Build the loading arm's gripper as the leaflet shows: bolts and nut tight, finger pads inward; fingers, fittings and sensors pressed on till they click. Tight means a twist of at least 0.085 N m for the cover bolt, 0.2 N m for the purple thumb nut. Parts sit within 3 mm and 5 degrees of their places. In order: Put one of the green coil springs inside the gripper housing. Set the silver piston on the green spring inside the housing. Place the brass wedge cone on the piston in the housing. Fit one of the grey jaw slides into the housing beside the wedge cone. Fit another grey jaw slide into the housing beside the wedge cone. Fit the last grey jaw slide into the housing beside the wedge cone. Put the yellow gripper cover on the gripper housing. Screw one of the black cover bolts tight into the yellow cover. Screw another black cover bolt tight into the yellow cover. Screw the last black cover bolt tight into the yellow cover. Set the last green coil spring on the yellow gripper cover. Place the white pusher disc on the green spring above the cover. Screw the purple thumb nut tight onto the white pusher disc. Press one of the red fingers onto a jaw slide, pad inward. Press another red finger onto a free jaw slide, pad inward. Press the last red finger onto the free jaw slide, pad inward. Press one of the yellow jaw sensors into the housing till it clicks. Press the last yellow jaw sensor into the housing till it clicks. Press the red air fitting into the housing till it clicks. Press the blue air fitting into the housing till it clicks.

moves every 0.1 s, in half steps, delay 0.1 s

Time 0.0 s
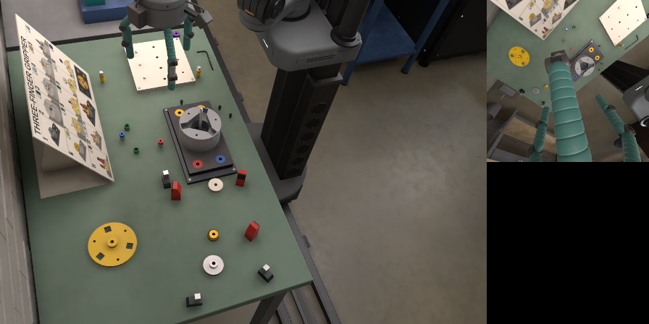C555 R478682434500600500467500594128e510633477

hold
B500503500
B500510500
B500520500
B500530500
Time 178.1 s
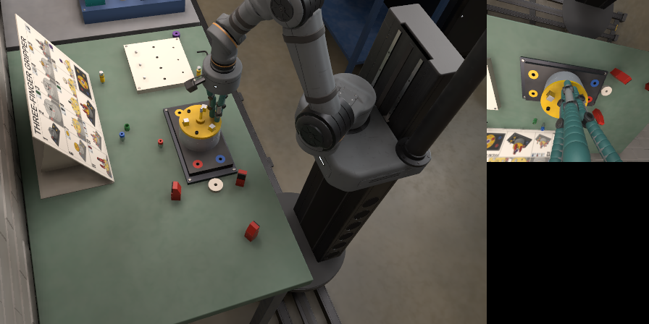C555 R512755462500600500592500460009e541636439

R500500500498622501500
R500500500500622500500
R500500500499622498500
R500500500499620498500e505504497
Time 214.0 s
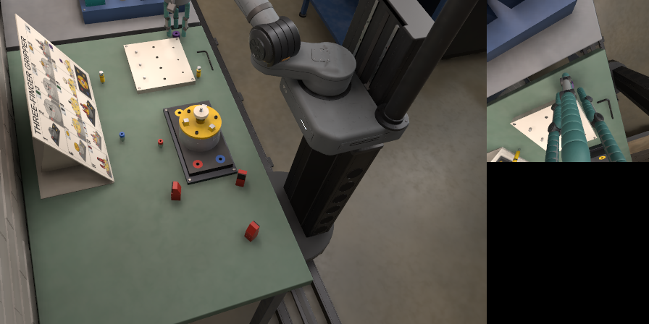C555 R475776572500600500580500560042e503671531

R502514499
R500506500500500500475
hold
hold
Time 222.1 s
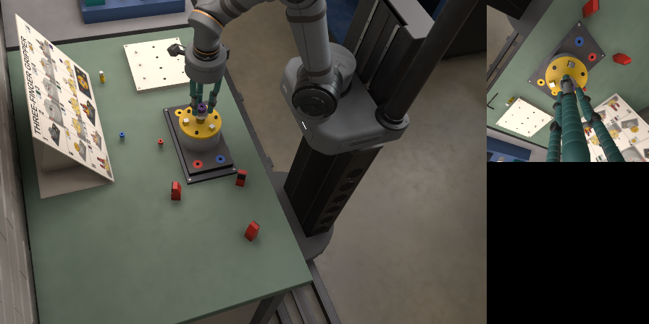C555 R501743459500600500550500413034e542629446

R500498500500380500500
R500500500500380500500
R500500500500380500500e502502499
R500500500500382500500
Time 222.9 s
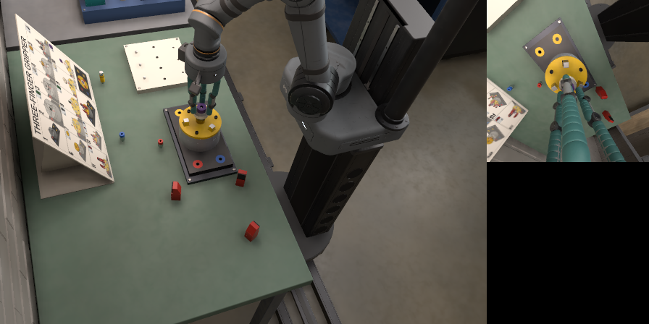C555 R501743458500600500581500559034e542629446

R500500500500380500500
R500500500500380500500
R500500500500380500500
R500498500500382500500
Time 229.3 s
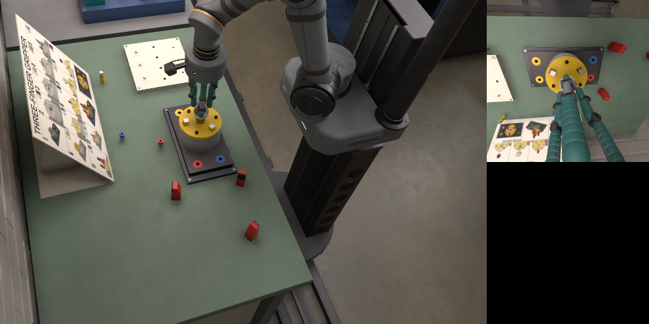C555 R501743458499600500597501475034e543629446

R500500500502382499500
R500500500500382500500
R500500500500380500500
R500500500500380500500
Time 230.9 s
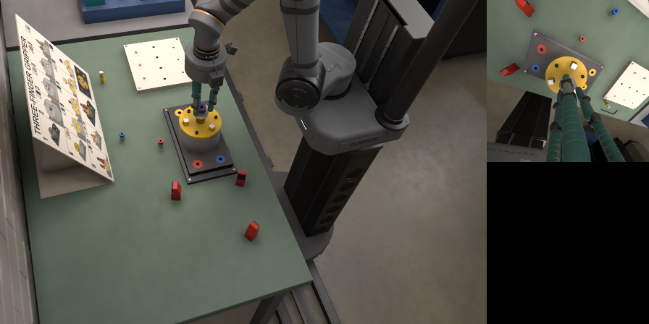C555 R501743459500600500400500493034e541627448

R500500500500380500500e500500500
R500500500502388499500
R502500499502432499500
R500500500500476500500
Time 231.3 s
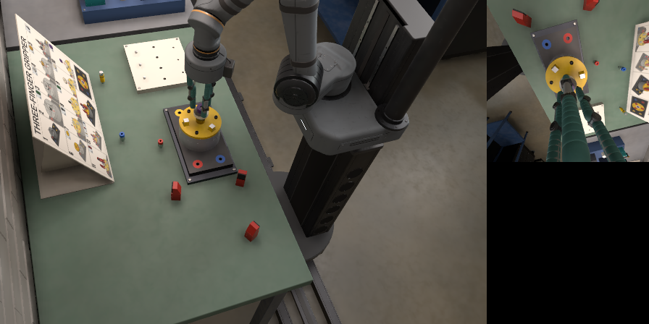C555 R501743458500600500438500422034e541627449

hold
hold
hold
hold
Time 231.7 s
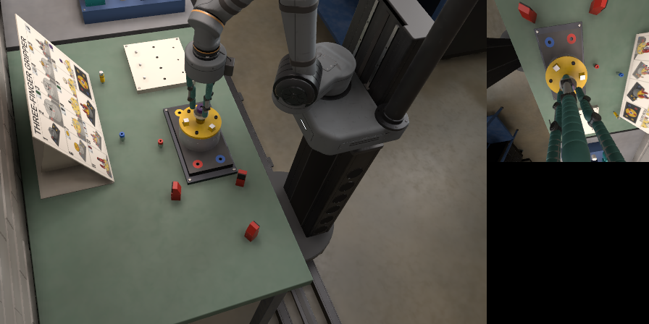C555 R501743459500600500441500419034e541627449

R500500500500500500483
hold
hold
hold
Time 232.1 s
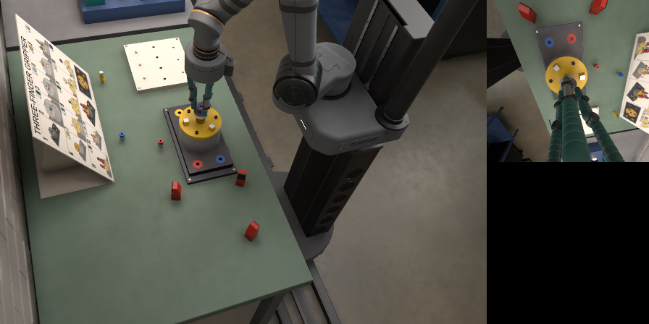C555 R501743459500600500441500419026e541627449

hold
hold
R500500500500528500500
R500500500500574500500
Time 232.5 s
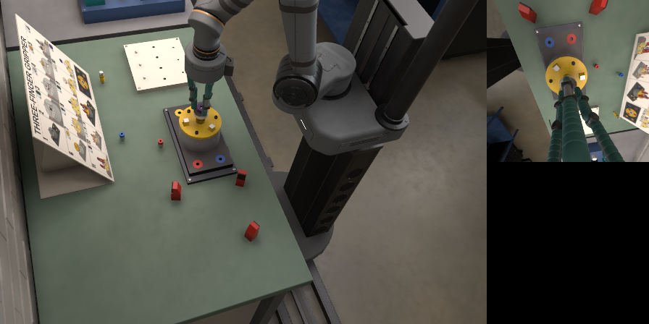C555 R501743459500600500435500424025e541627449

R500500500500606500500
R500500500500618500500
R500500500500620500500
R500500500500620500500
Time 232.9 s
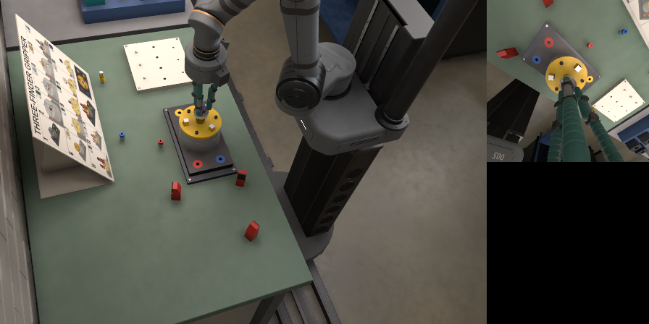C555 R501743458500600500401500487025e541627448

R500500500500620500500
R500500500500620500500
R500500500498618501500
R500500500498618501500
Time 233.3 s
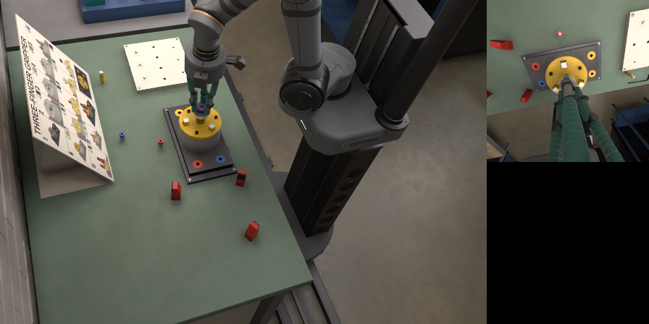C555 R501743458500600500428500569025e541628447

R500500500500620500500
R500500500500618500500
R500502500498620501500
R500502500498620501500
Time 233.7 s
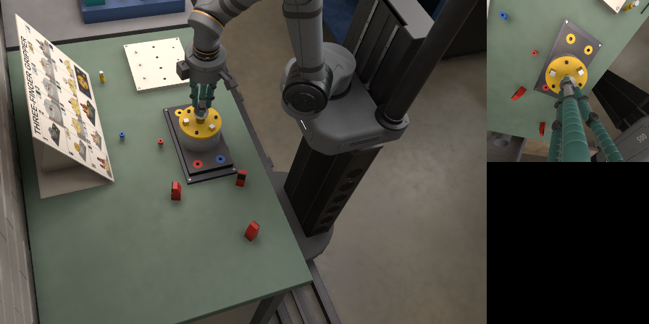C555 R501743458500600500509500600025e542628447

R500502500498618501500
R500502500500618500500
R500502500500622500500
R500502500498622501500
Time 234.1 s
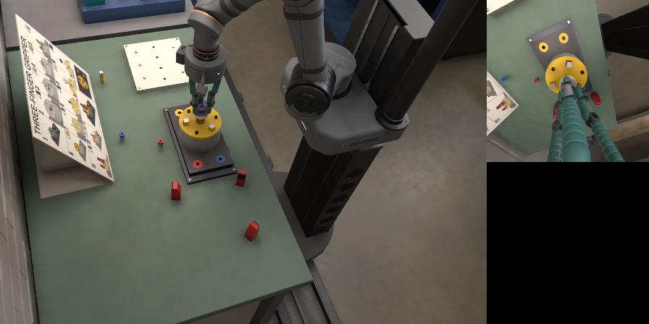C555 R501743458500600500589500546025e542629446

R500502500498620501500
R500502500500618500500
R500502500500620500500
R500502500500620500500
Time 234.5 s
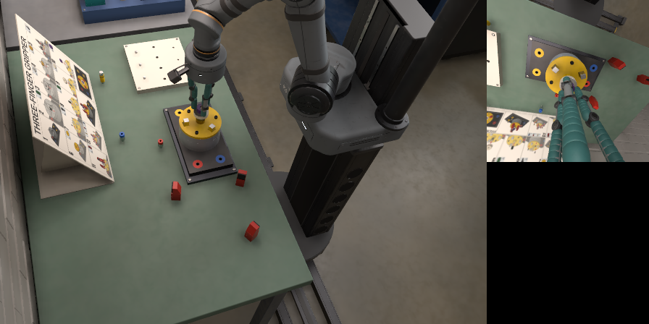C555 R501743459500600500595500469025e542629446

R500502500500618500500
R500502500500618500500
R500502500498618501500
R500502500498620501500
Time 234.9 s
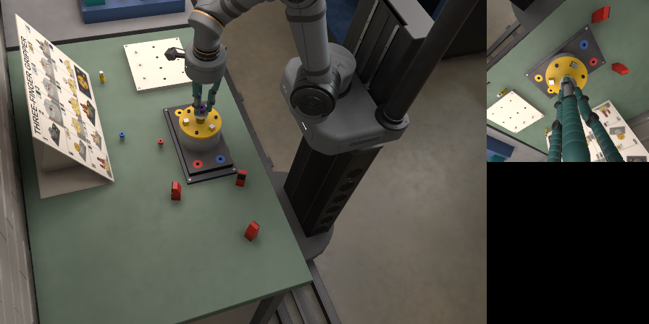C555 R501743459500600500536500407025e542629446

R500502500500594500514
R500502500500544500508
R500500500500512500500
hold
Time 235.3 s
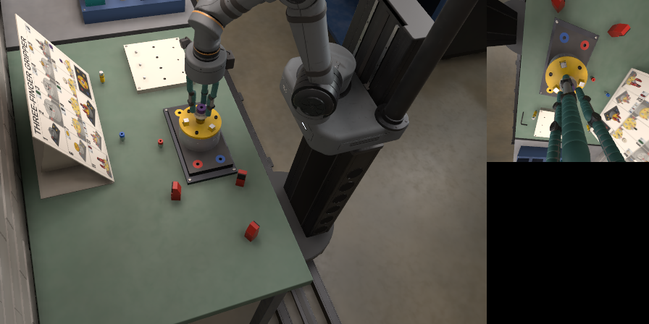C555 R501743459500600500482500402034e543630446

R500498500500472500500
R498500501500424500500e502504499
R498500501500392500500
R502500499500382500500
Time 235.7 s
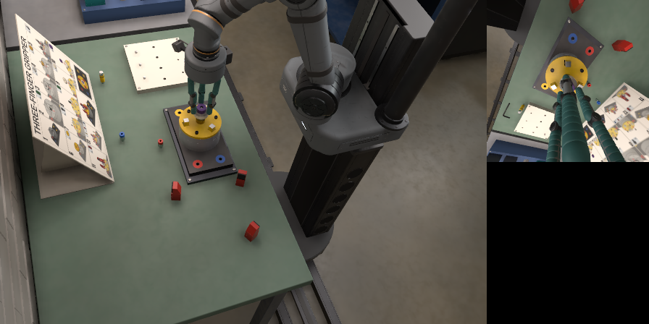C555 R501743459500600500519500402034e543630446

R500500500500380500500
R498502501500380500500
R500500500500382500500
R500500500500382500500
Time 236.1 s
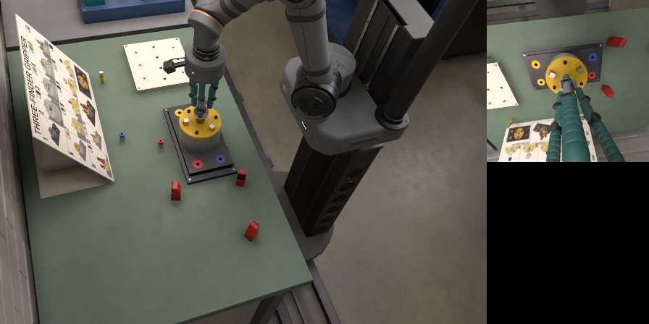C555 R501743459500600500588500453034e542630446

R500500500500380500500
R500500500500380500500
R500500500500380500500
R500500500500380500500
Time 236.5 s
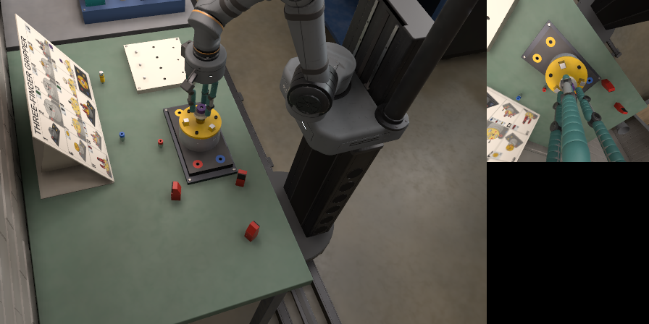C555 R501743459500600500587500550034e542629446

R500500500500380500500
R500500500500382500500
R502500499500380500500e502502499
R500500500500380500500
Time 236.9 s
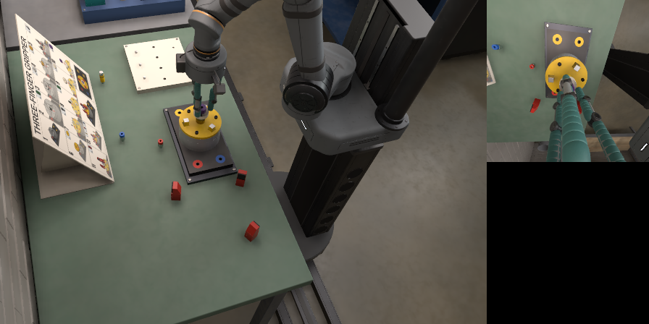C555 R501743459500600500526500597034e541628447

R502500499500382500500
R500500500502380499500
R498500501502380499500
R498500501500380500500
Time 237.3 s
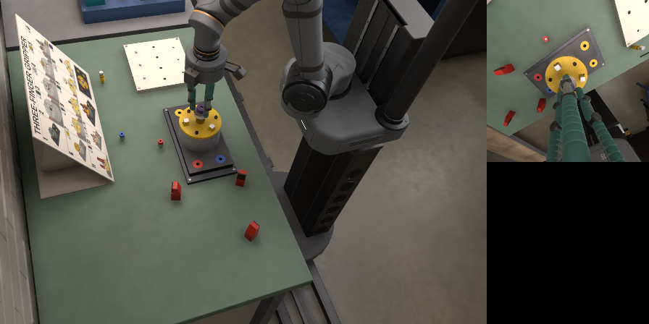C555 R501743459500600500441500581034e541628447

R500500500500380500500
R500500500500380500500
R500500500500380500500
R500500500500380500500
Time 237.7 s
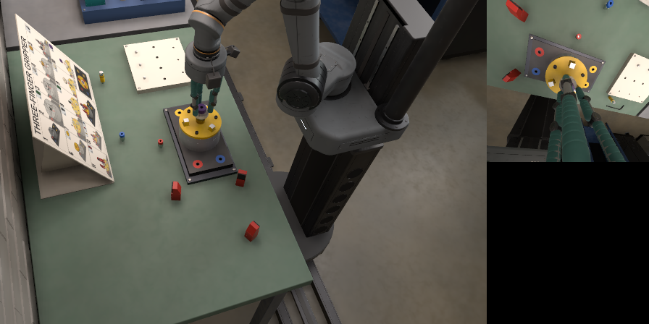C555 R501743459500600500400500493034e541627448

R500500500500380500500
R500500500500380500500e500500500
R500500500500408500500
R502500499500456500500
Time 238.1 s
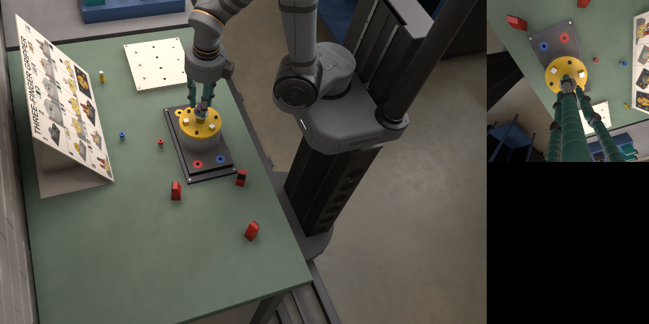C555 R501743459500600500433500426034e541627449

hold
hold
hold
R500500500500500500483
hold
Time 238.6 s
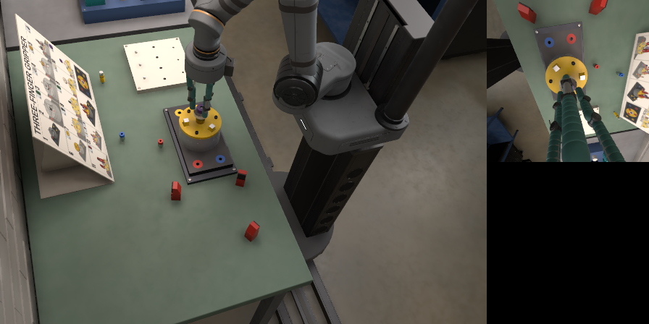C555 R501743459500600500441500419034e540627449

hold
hold
hold
hold
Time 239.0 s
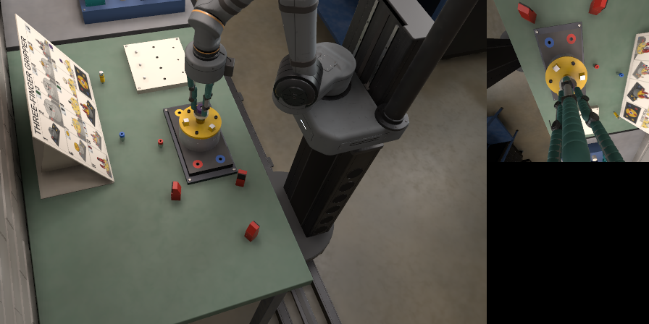C555 R501743459500600500441500419026e540627449

R500500500500526500500
R500500500500574500500
R500500500500608500500
R500500500500618500500
